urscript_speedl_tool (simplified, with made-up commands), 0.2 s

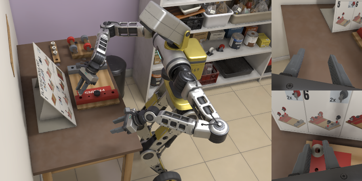R -201 1243 1255, -45 82 -35, -61 0 79, 25. L -3 1200 982, -78 61 12, 15 0 99, 50. Base. Camera 2169, 6 70 72, 100 -8 0

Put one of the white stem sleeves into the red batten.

right: speedl(in_tool([0.001, -0.008, -0.001, 0.00, 0.00, 0.00]), a=5)
right: rq_move(255)
left: speedl(in_tool([0.000, 0.000, 0.000, 0.00, 0.00, 0.00]), a=5)
left: rq_move(140)
set_base([0.000, 0.000, 0.00])
